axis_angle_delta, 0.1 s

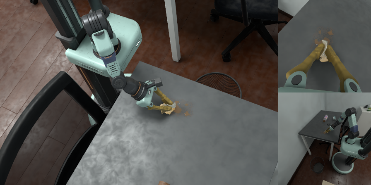R 391 -121 771, 68 18 -71, 26 -97 0, 3. Camera 718 -563 1929, -34 34 -88, 87 47 -16

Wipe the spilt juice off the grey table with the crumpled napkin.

position: 0.6 -0.1 0.8; gripper: 0.5
